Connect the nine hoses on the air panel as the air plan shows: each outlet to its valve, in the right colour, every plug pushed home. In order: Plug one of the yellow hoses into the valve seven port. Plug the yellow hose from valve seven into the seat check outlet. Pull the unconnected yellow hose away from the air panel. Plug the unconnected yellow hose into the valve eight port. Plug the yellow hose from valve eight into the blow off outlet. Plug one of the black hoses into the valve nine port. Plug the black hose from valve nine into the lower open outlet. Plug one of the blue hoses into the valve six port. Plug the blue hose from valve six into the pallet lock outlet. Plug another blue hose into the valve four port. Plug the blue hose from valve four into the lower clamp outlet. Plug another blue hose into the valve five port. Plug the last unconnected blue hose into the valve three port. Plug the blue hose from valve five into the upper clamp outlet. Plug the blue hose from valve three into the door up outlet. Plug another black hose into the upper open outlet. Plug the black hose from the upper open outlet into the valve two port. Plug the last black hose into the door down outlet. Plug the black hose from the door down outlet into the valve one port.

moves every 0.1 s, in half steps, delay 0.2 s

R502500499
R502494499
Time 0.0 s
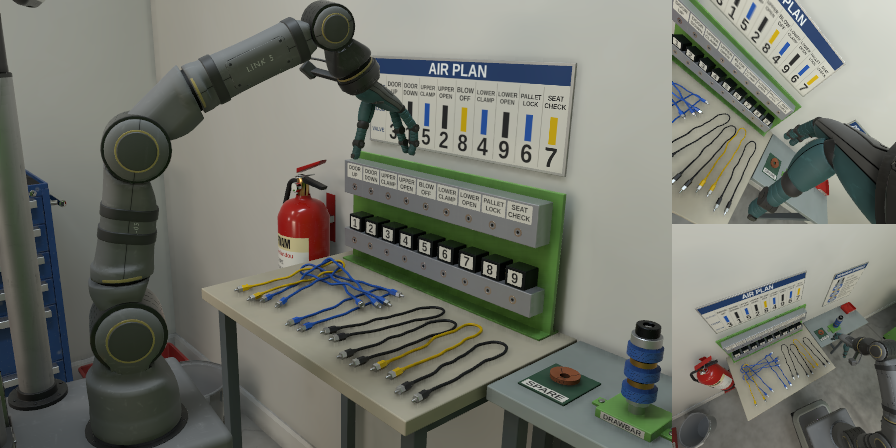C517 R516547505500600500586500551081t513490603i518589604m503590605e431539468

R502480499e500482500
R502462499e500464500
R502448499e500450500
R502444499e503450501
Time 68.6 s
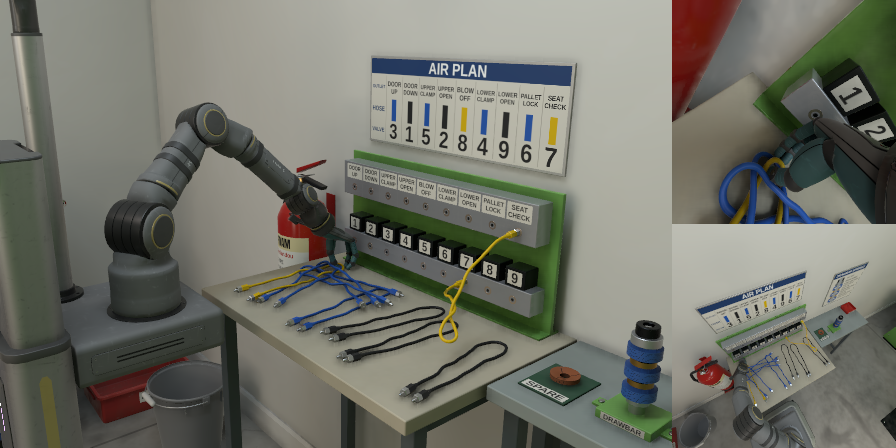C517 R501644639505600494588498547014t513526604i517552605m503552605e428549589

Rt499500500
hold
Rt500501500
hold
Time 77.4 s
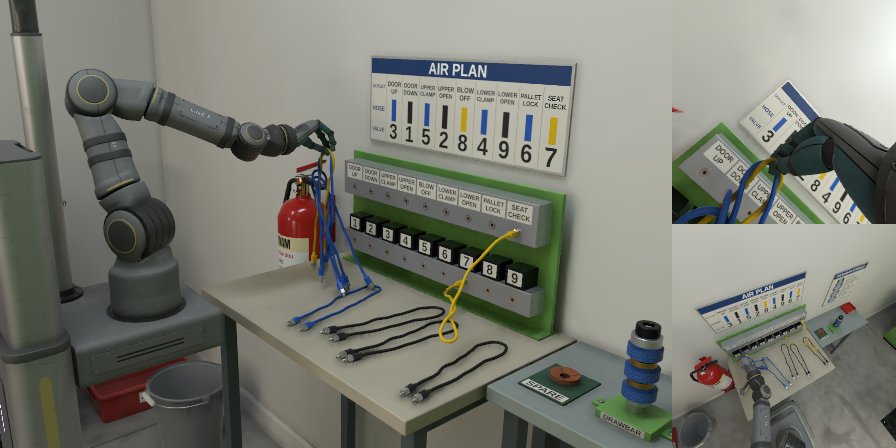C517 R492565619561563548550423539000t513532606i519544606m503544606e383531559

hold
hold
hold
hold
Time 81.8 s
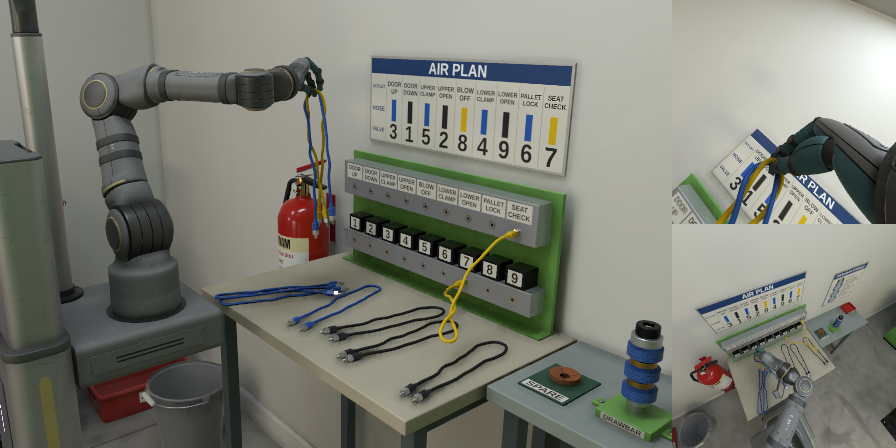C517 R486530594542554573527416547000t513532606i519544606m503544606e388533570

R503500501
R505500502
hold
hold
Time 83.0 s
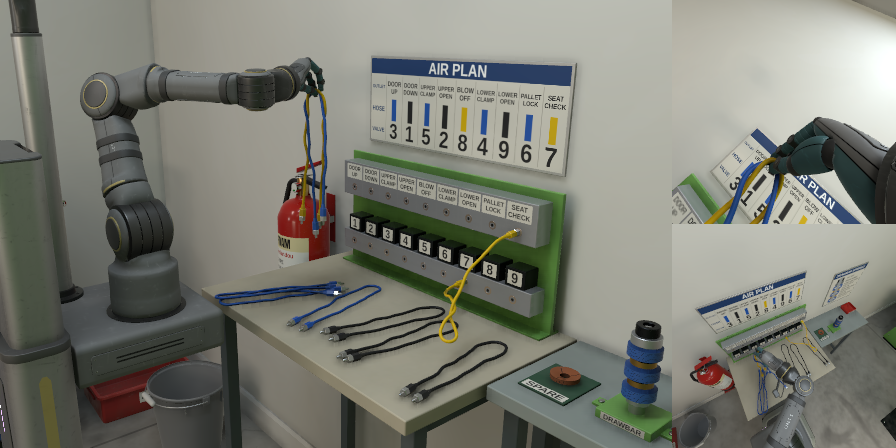C517 R486530594542554573527416547000t513532606i519544606m503544606e388533570

hold
hold
hold
hold
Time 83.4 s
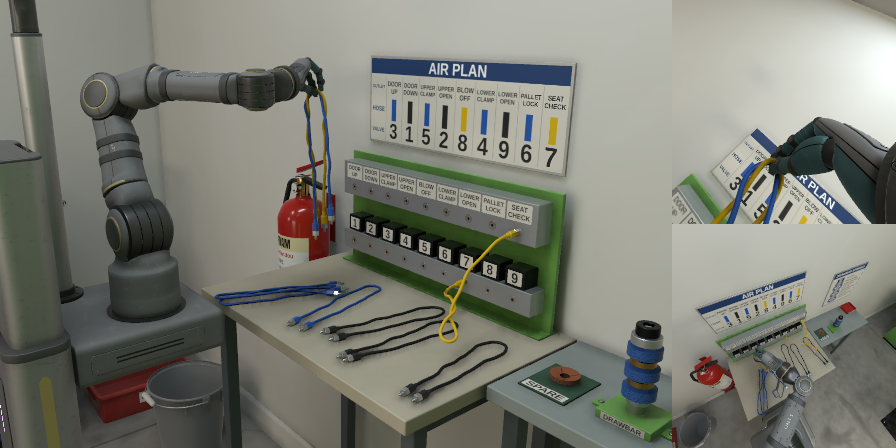C517 R486530594542554573527416547000t513532606i519544606m503544606e388533570

hold
hold
hold
hold
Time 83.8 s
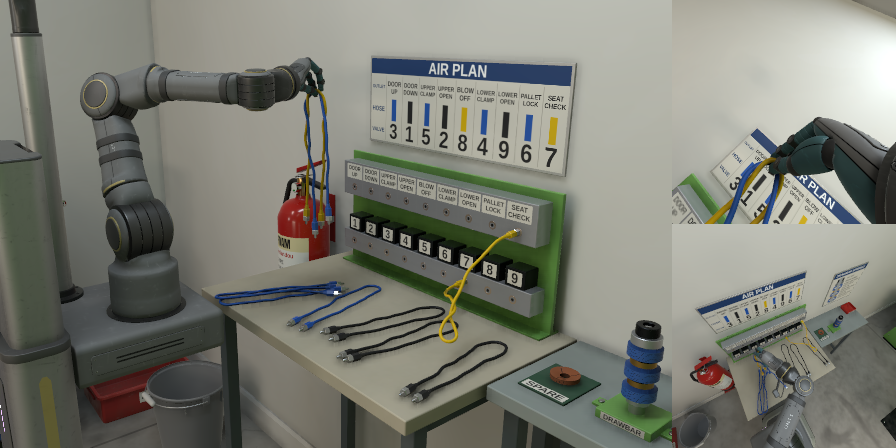C517 R486530594542554573527416547000t513532606i519544606m503544606e388533570

hold
hold
hold
hold
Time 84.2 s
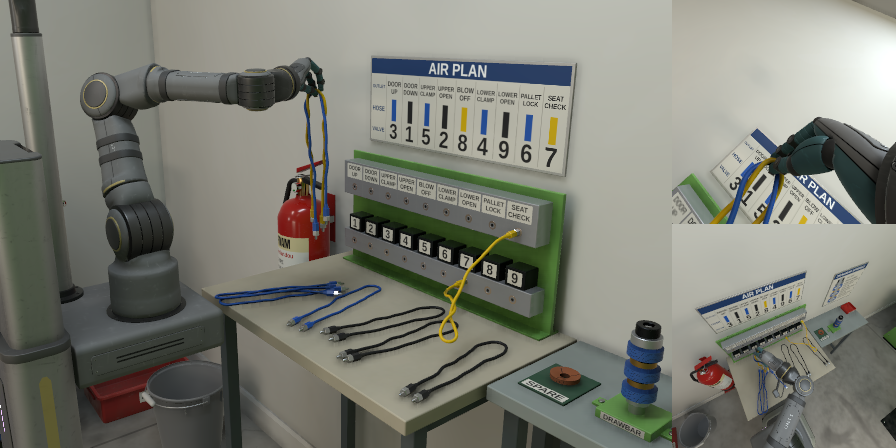C517 R486530594542554573527416547000t513532606i519544606m503544606e388533570

hold
hold
hold
hold
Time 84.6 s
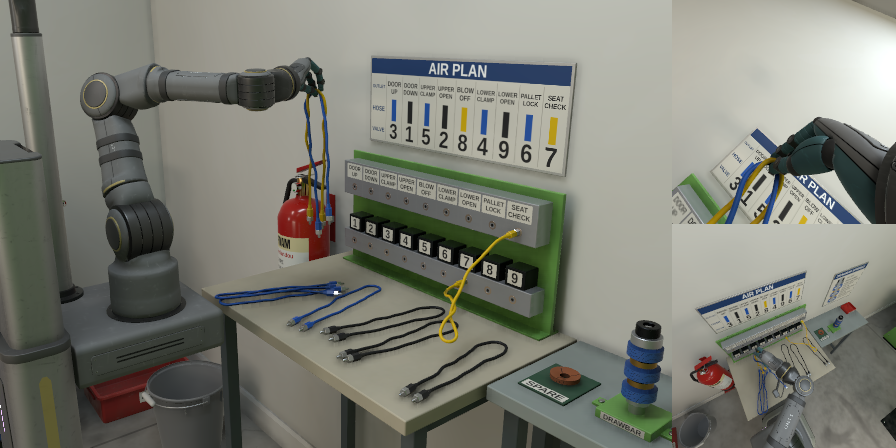C517 R486530594542554573527416547000t513532606i519544606m503544606e388533570

hold
hold
hold
hold
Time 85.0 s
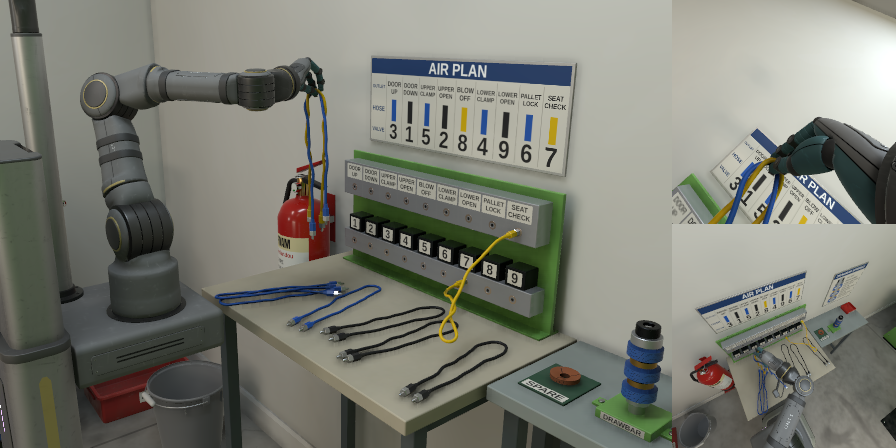C517 R486530594542554573527416547000t513532606i519544606m503544606e388533570

hold
hold
hold
hold
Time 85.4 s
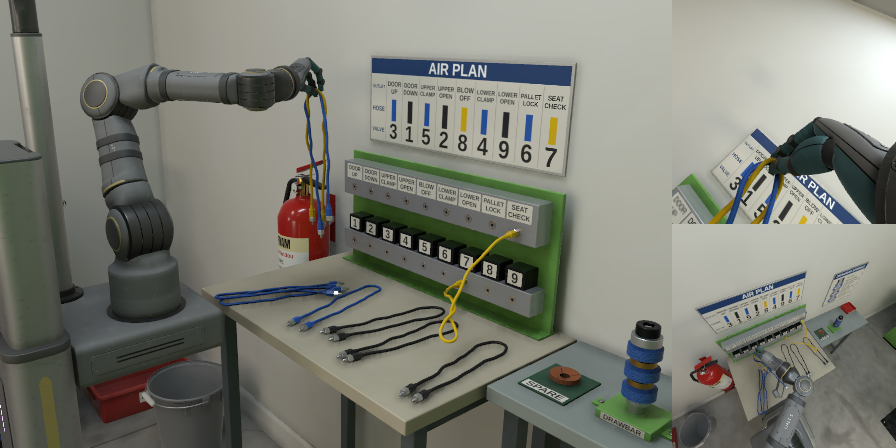C517 R486530594542554573527416547000t513532606i519544606m503544606e388533570

hold
hold
hold
hold
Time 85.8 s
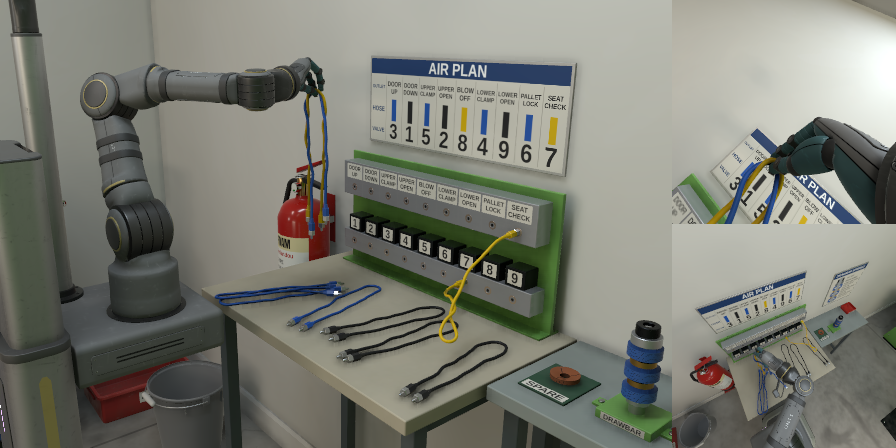C517 R486530594542554573527416547000t513532606i519544606m503544606e388533570

hold
hold
hold
hold
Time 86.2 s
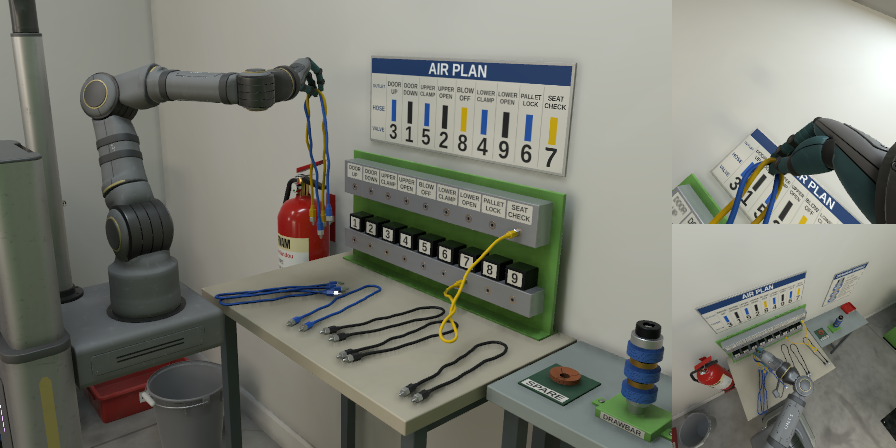C517 R486530594542554573527416547000t513532606i519544606m503544606e388533570

hold
hold
hold
hold
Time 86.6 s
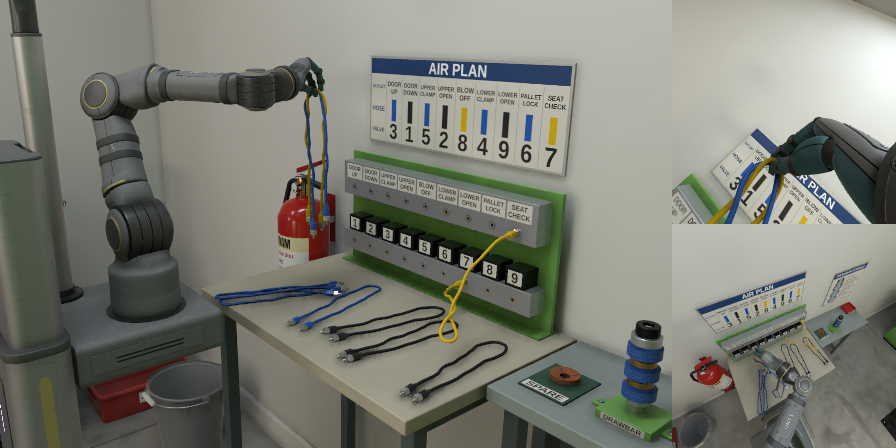C517 R486530594542554573527416547000t513532606i519544606m503544606e388533570

hold
hold
hold
hold
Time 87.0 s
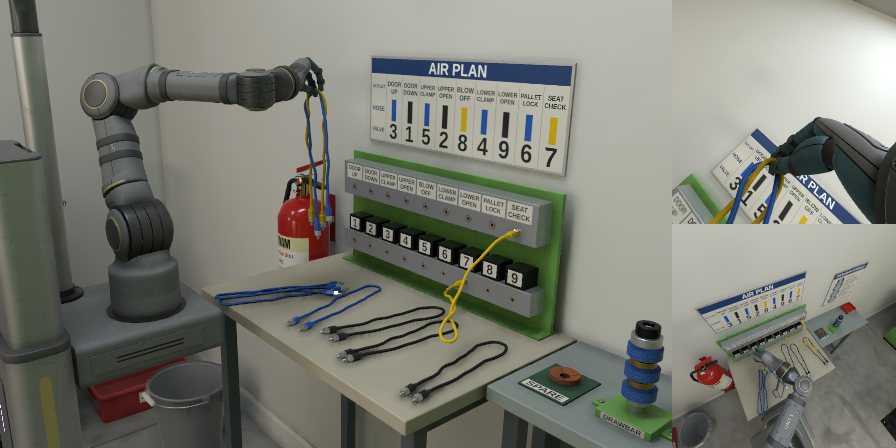C517 R486530594542554573527416547000t513532606i519544606m503544606e388533570

hold
hold
hold
hold
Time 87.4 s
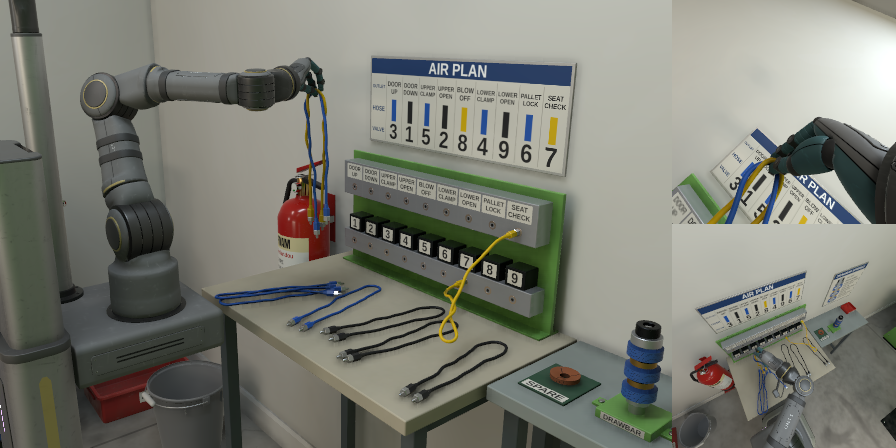C517 R486530594542554573527416547000t513532606i519544606m503544606e388533570

hold
hold
hold
hold
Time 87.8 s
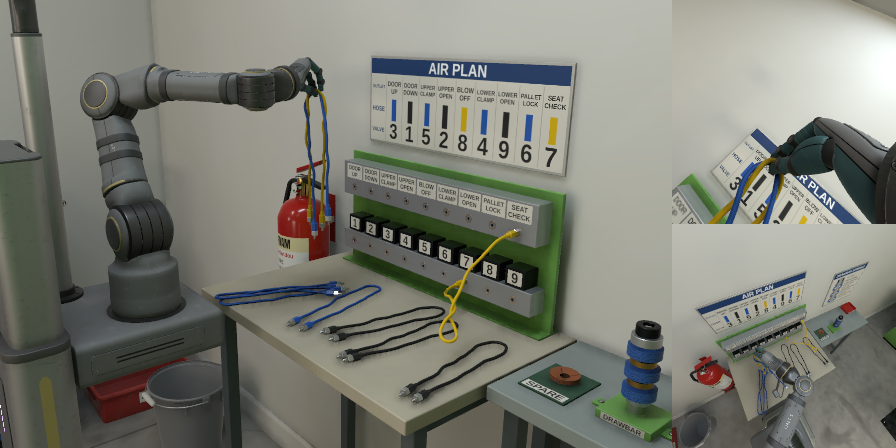C517 R486530594542554573527416547000t513532606i519544606m503544606e388533570

hold
hold
hold
hold
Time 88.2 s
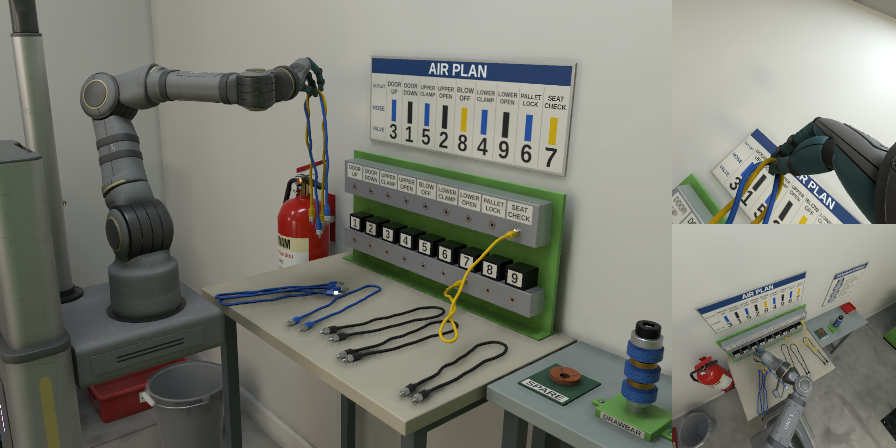C517 R486530594542554573527416547000t513532606i519544606m503544606e388533570

hold
hold
hold
hold
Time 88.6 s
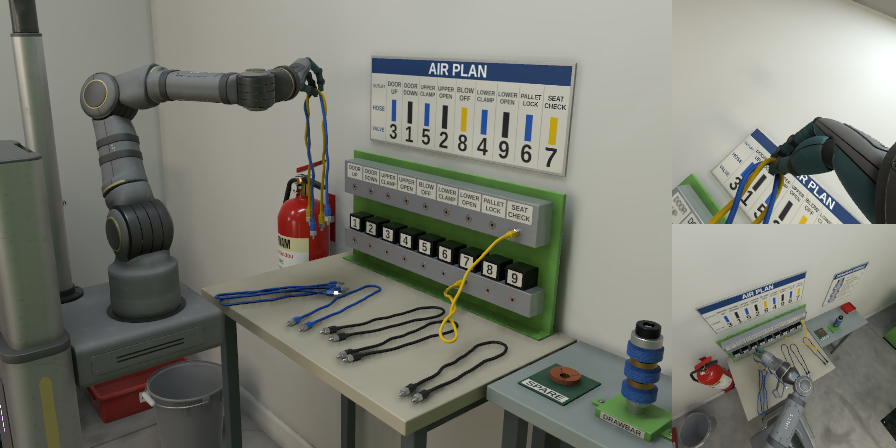C517 R486530594542554573527416547000t513532606i519544606m503544606e388533570

hold
hold
hold
hold
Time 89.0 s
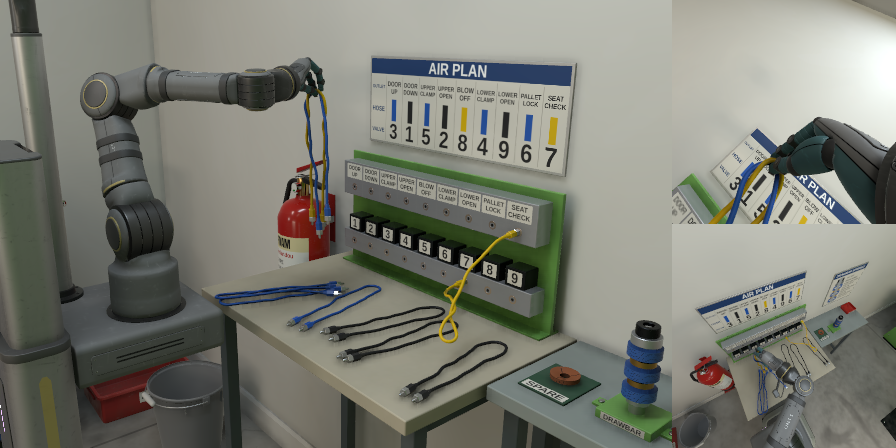C517 R486530594542554573527416547000t513532606i519544606m503544606e388533570

hold
hold
hold
hold
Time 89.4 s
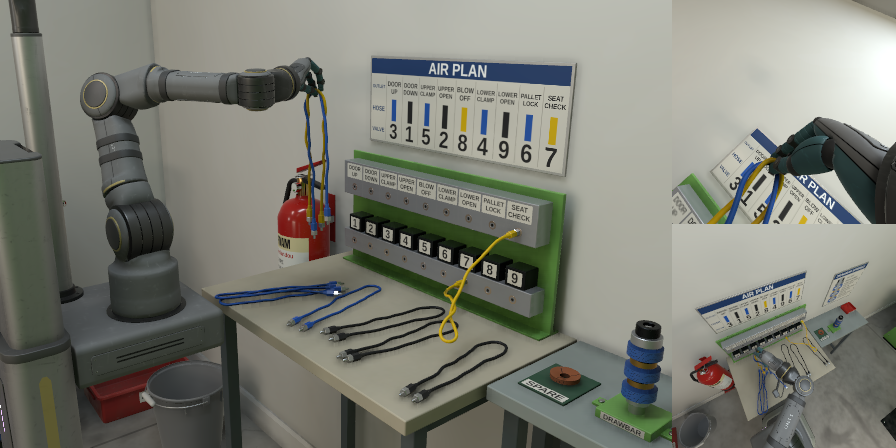C517 R486530594542554573527416547000t513532606i519544606m503544606e388533570

hold
hold
hold
hold
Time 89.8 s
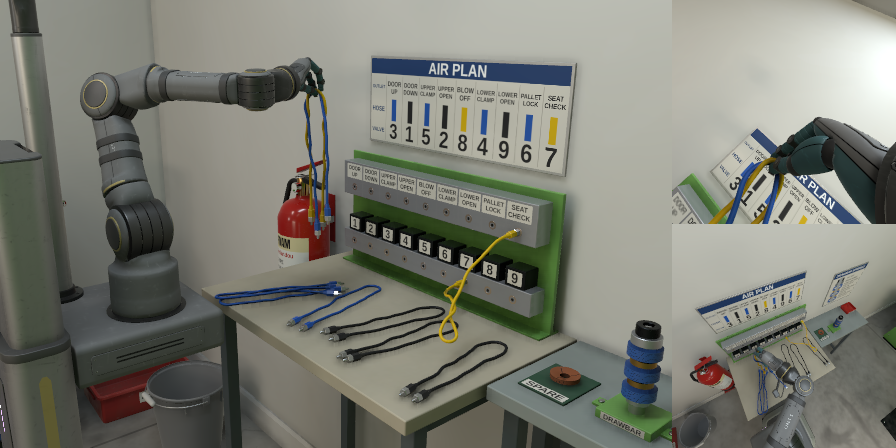C517 R486530594542554573527416547000t513532606i519544606m503544606e388533570

hold
hold
hold
hold
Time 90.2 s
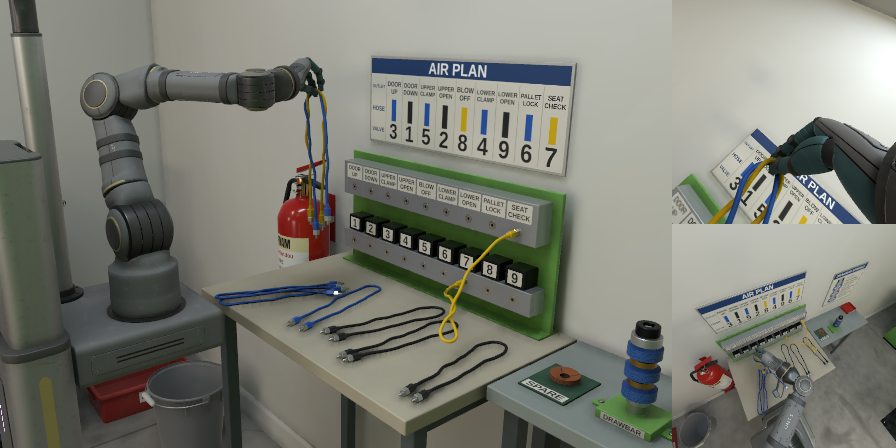C517 R486530594542554573527416547000t513532606i519544606m503544606e388533570

hold
hold
hold
hold
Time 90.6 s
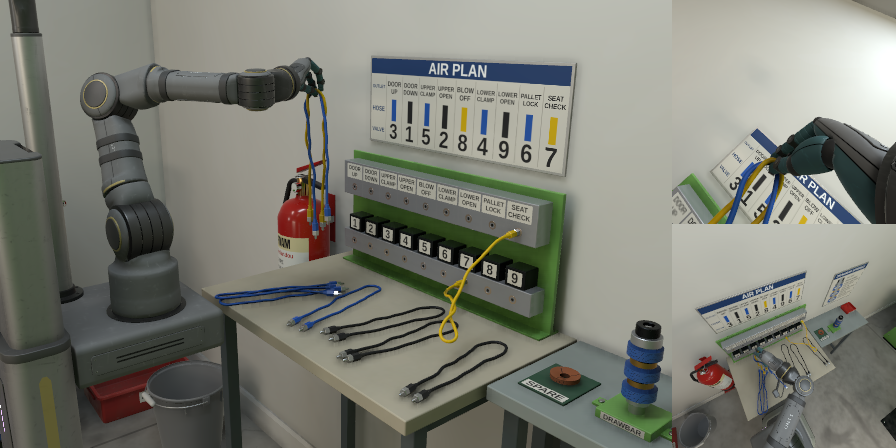C517 R486530594542554573527416547000t513532606i519544606m503544606e388533570

hold
hold
hold
hold
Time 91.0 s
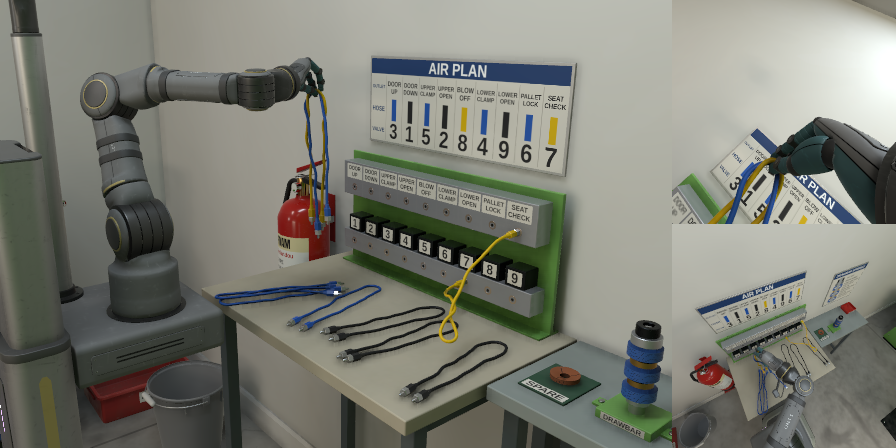C517 R486530594542554573527416547000t513532606i519544606m503544606e388533570

hold
hold
hold
hold
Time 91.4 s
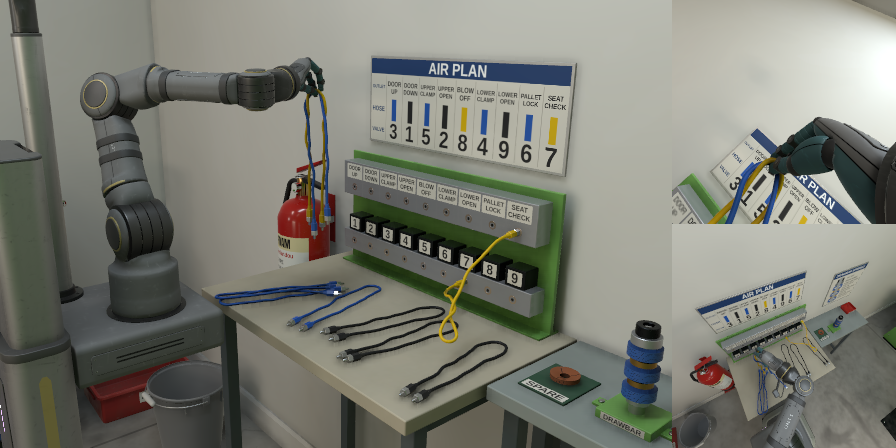C517 R486530594542554573527416547000t513532606i519544606m503544606e388533570

hold
hold
hold
hold
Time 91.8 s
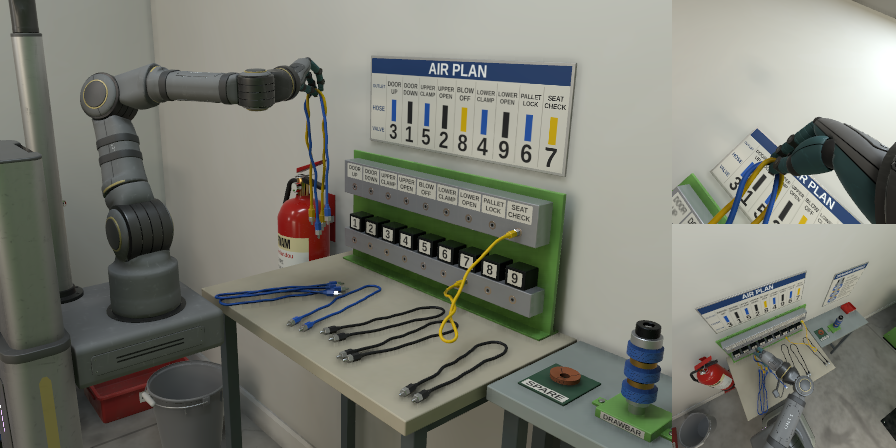C517 R486530594542554573527416547000t513532606i519544606m503544606e388533570

hold
hold
hold
hold
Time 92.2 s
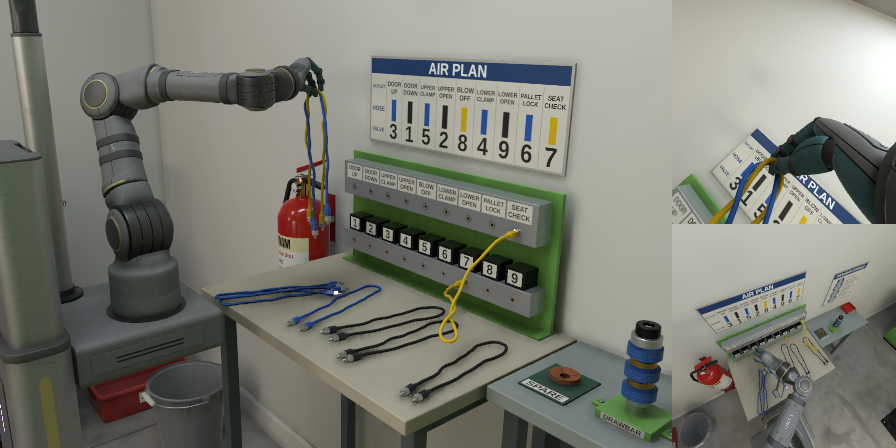C517 R486530594542554573527416547000t513532606i519544606m503544606e388533570

hold
hold
hold
hold
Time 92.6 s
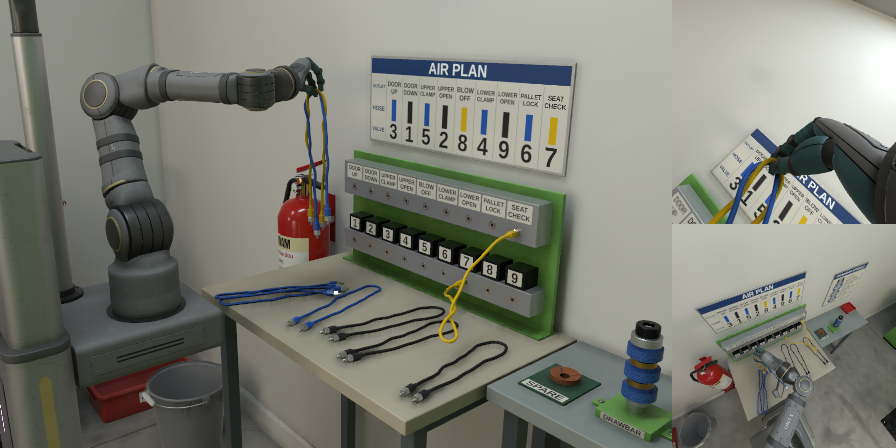C517 R486530594542554573527416547000t513532606i519544606m503544606e388533570

hold
hold
hold
hold
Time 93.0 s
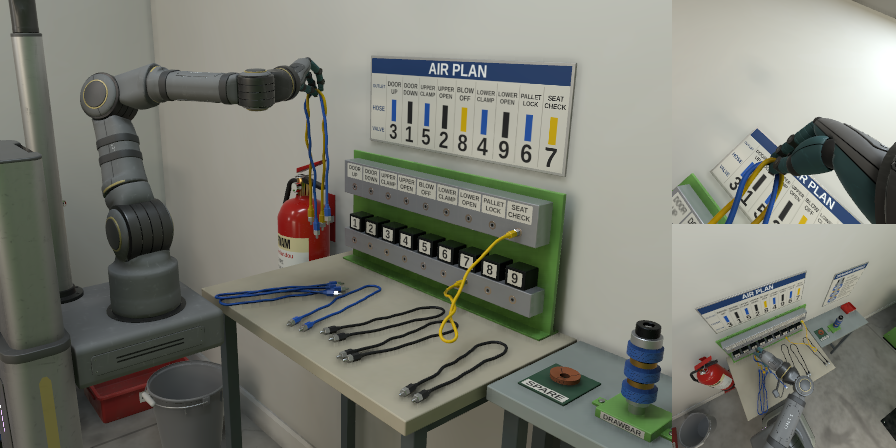C517 R486530594542554573527416547000t513532606i519544606m503544606e388533570

hold
hold
hold
hold
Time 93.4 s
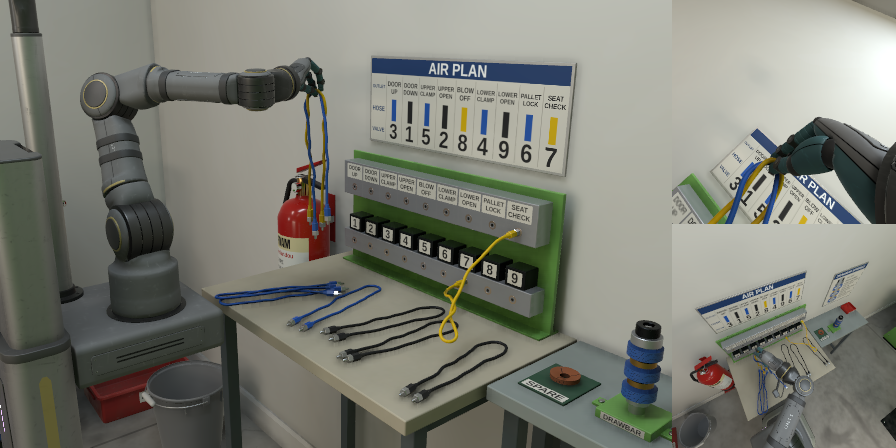C517 R486530594542554573527416547000t513532606i519544606m503544606e388533570

hold
hold
hold
hold
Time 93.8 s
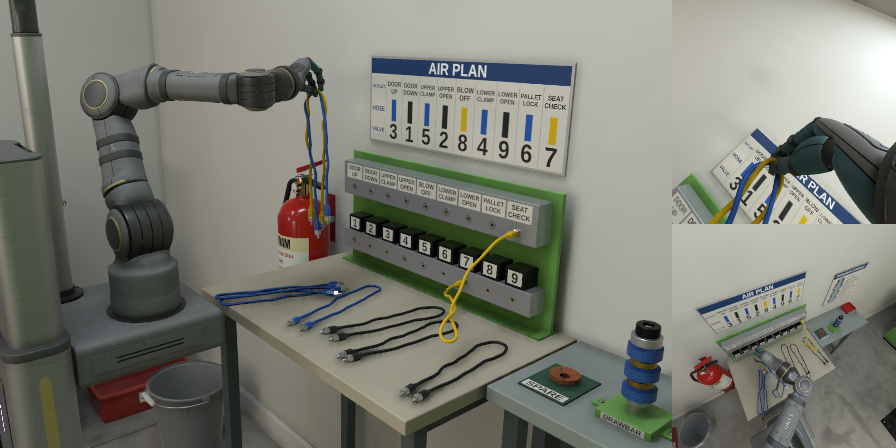C517 R486530594542554573527416547000t513532606i519544606m503544606e388533570

hold
hold
hold
R513510501498500501500e513498505
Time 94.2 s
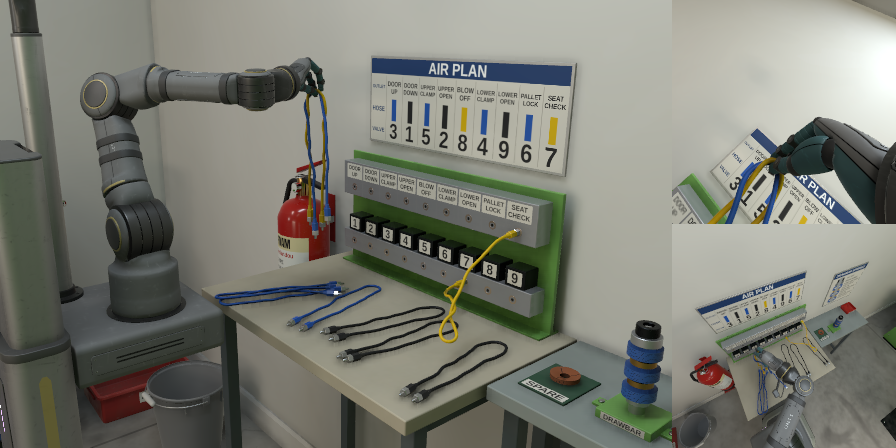C517 R486530594542554573527416547000t513532606i519544606m503544606e388533570

R529522503496500502500e528496510
R551540507494500502500e548492510
R567552509495500504500e559486495
R576558510493500505500
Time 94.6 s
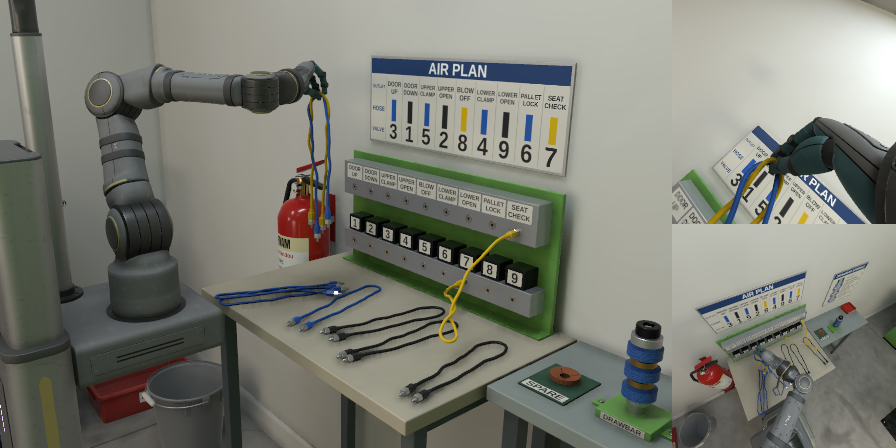C517 R489533594542556572528417548000t513532606i519544606m503544606e390533570

R577560507493500505500
R575562508493500503500
R573564508493500503500
R568566508493502503500
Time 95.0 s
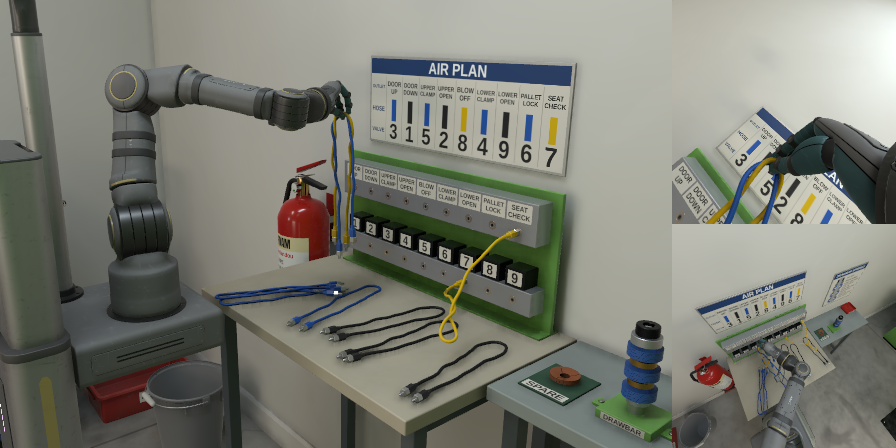C517 R502543596540559570530420551000t513533606i519544606m503544606e401529566

R562562509493502503500e576496325
R559562506493502503500e587520318
R560568508493500503500
R558572504489500505500
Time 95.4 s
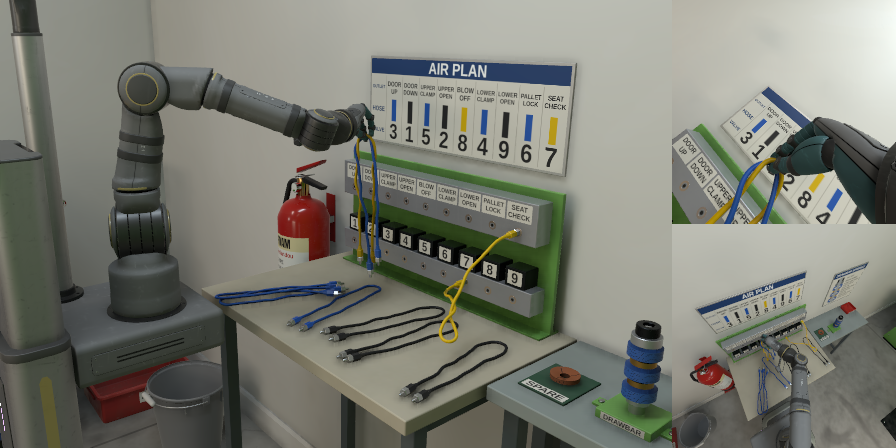C517 R514555598539563568532422554000t513533606i519544606m503544606e414526544

R547568498483500507500
R530552483477500512500
R512538467472502516500
R499524455467502518500
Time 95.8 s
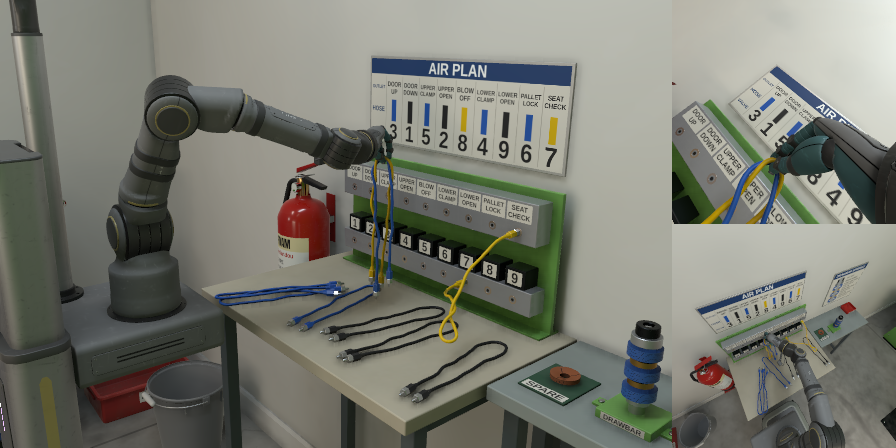C517 R524568597536569563534427560000t513533606i519544606m503544606e429532524

R491518447463502520500
R488516444460500523500
R486514445460500523500
R486514447458500524500
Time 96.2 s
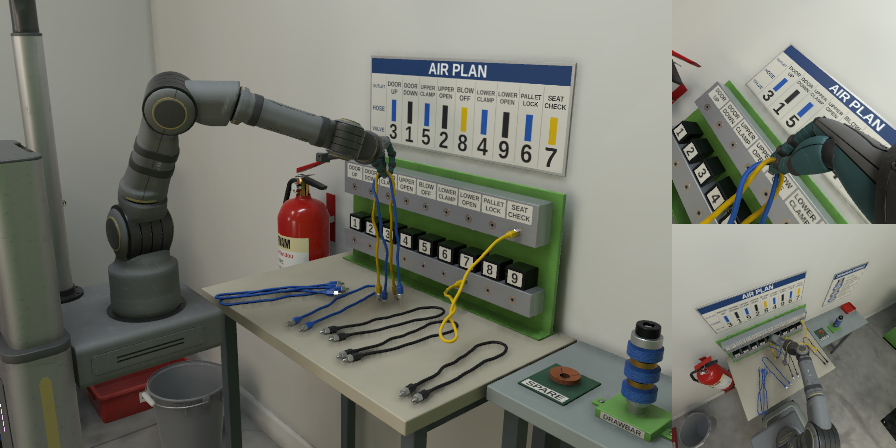C517 R523573589528584547542445573000t513533606i519544606m503544606e428531528

R486512447458500524500
R486512447458500524500
R486512447456500525500
R487512449456500525500
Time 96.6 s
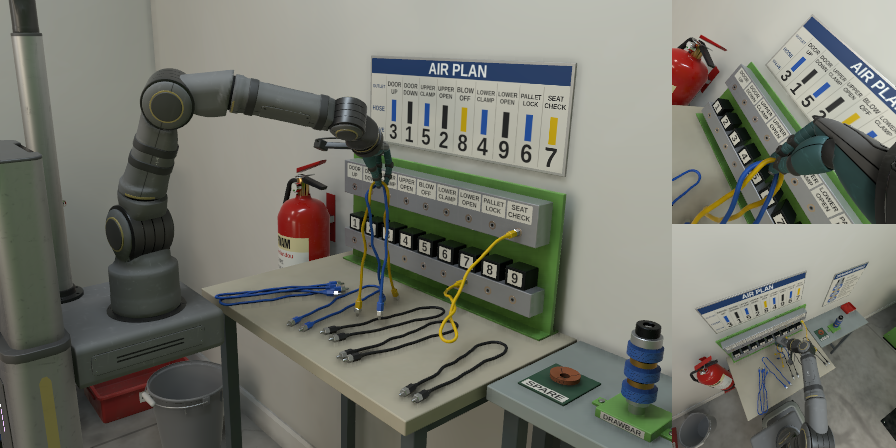C517 R520576578514596524548472583000t513533606i519544606m503544606e427529532

R490514450458500524500
R490512456465500519500
R488510466474500515500
R490506480484500509500
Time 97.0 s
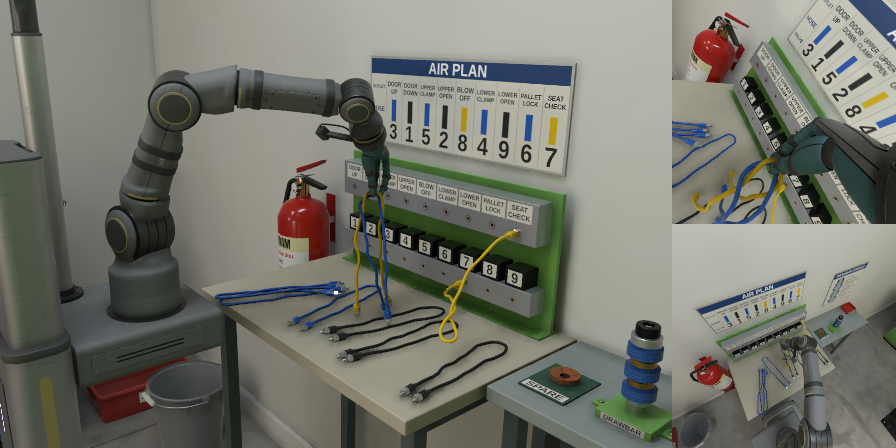C517 R517579568499600498550502587000t513533606i519544606m503544606e429530533

hold
hold
hold
hold
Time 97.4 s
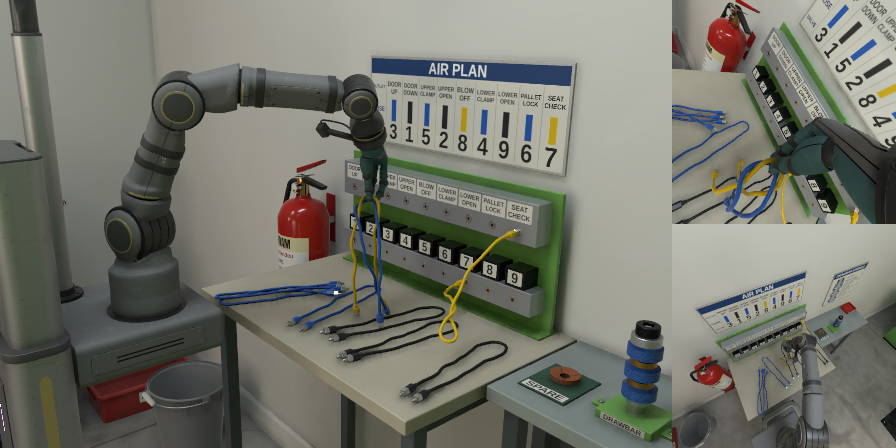C517 R515580564493599489550513586000t513533606i519544606m503544606e430530536

hold
Ri498491496
Ri499511501
Ri499511501
Ri500511500
Ri500502499
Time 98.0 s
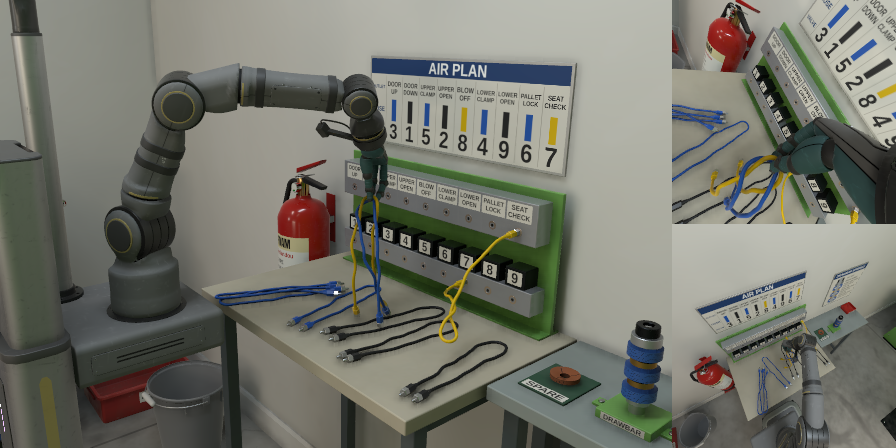C517 R515580564493599489550513586000t513537605i518551607m503545607e430530536

Ri500496498
Ri500492498
hold
hold
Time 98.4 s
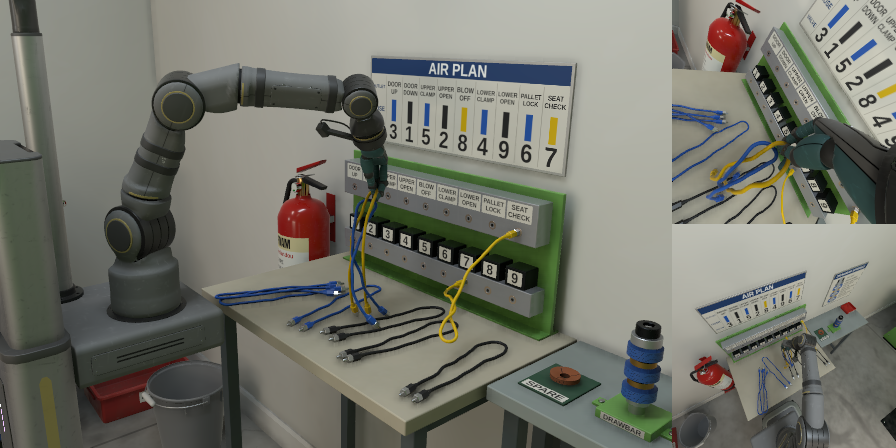C517 R515580564493599489550513586000t515557597i518565607m503541604e430530536

hold
hold
R494492496503500501500
R484484492508500499500
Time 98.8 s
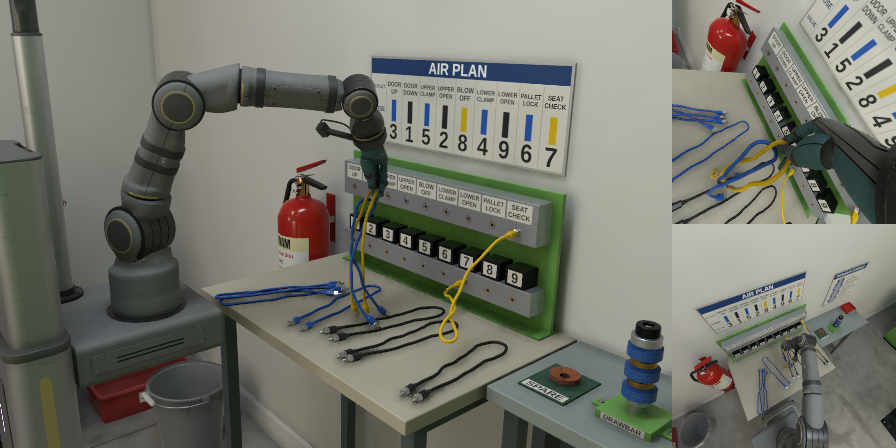C517 R515580564493599489550513586000t516558596i518564606m503541604e430530536

R467474483514500498500
R455468480520502496500e444482502
R451462477524502496500
R455456480524500494500
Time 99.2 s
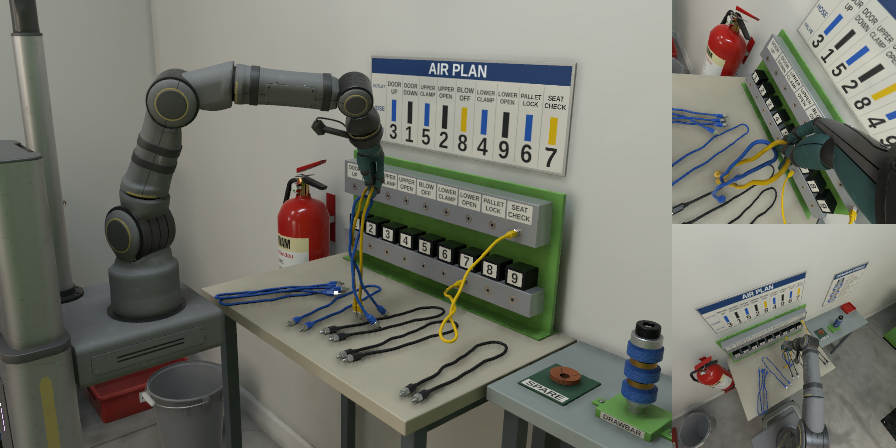C517 R512577563494600494550508586000t516558596i518564606m503541604e427529536

R463446485521498493500
R472438490517500493500
R479432491516500491500
R486428493514500492500
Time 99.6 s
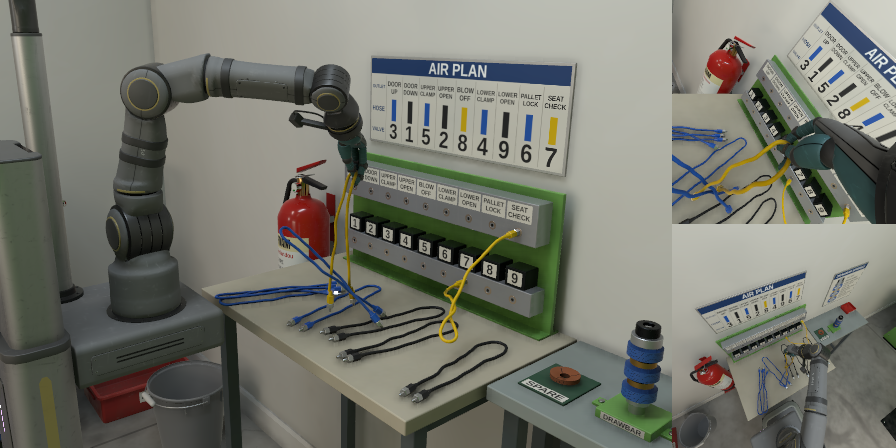C517 R504569560498600508550494586000t516558596i518564606m503541604e417526539

R489426494513500490500
R489428494513500490500e491500521
R490440496511500491500
R494456496508500494500
